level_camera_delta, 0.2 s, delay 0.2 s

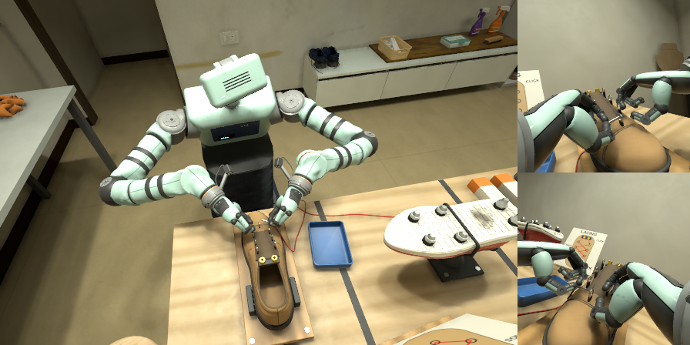R -47 612 367, 69 70 -17, 25 -46 -86, 6, tips 15 26 90, 15 53 91, 6 37 62. L -8 613 376, -67 65 -36, -3 46 89, 0, tips 15 -32 90, 16 -43 92, 6 -37 57. Base. Camera 705, -4 74 67, 100 6 0

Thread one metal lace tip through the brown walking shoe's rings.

R505505499501500500499t500499500i499500501m500500500 L488496499500513501501t500498499i500502498m500500500 B500500500
